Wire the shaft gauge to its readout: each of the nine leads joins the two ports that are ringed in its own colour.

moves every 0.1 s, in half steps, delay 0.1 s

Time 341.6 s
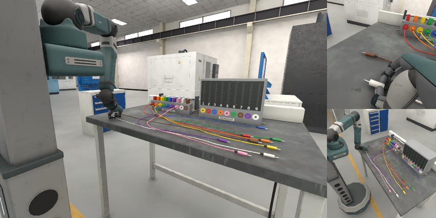C511 R419564491459585534564500577000t519535606i520556608m507544567e426435467

R500478500t500503499i499496498m500500497
Rm500500497
R500496500m500501498
hold
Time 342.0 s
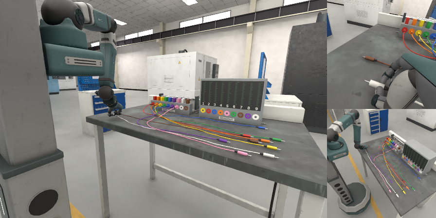C511 R419560490459585534564500577001t518534606i519556608m507544564e426431466

hold
R502478504
R508456510
R523448530500504500500
R541450553500508500500
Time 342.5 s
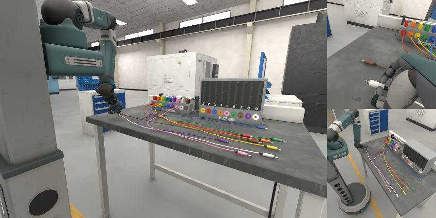C511 R420555492459585534564500577001t518534606i519556608m507545563e427426465

R552454568500510500500
R557458576500512500500
R558458577500510500500
R559460576500510500500t501504498
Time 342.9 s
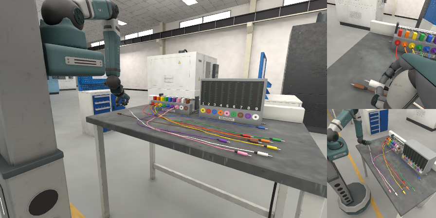C511 R430545506462585537569500572001t518534606i519556608m507545563e432415460

R561460577500510500500
R562462575500510500500
R571464562499514504500i501495498
R580470543499522509500i501496498
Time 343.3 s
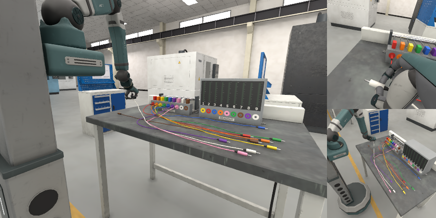C511 R442537523464585539574501567001t518534606i519556608m507545563e436409456

R579480516498526513500
R573492490496528517500
R565500472497530518500
R561506465497530518500
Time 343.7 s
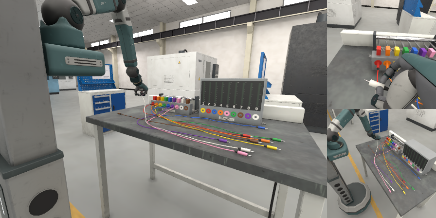C511 R458532528464582544585510552001t518534606i519556608m507545563e443408453

R559508461497530518500
R557506460497532518500
R557506460497532518500
R557506460497532518500
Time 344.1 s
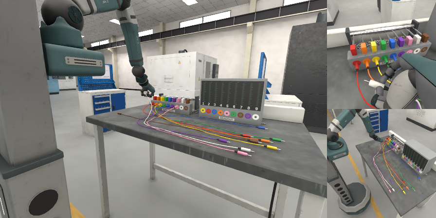C511 R471533521464578551592523530001t518534606i519556608m507545563e450407450

R557506460499532516500
R558506462499532516500
R556506461499532516500
R556506461499530516500
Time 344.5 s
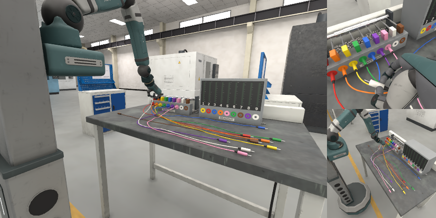C511 R483535513467574559593536507001t518534606i519556608m507545563e456406447

R556506461499532516500
R556506461500532514500
R556508461500532514500
R555508463500532514500
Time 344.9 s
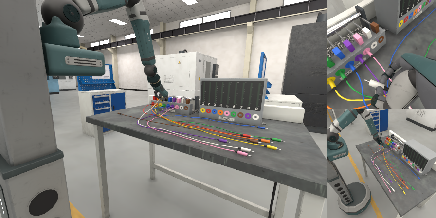C511 R496536505473570566587547484001t518534606i519556608m507545563e462407443

R557510467500532514500
R560516473500532514500
R562530487500530514500
R561542506500528514500
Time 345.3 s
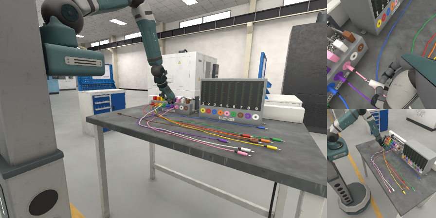C511 R508538499482568571574557464001t518534606i519556608m507545563e468409440

R557552527499520512500t501505498i501495497
R548554543500512507500t501506497i501494496
R540544547502508504500t501507497i501493496
R534530543500504503500t501508496i501492495
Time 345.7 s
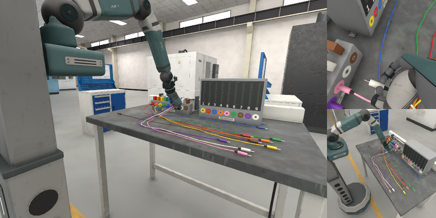C511 R520549504488567573562563453001t519534606i519556608m507545563e474423443

R526516533t501509496i502491495
R520506524
R511500512
Rt501505498i500494497m500500499
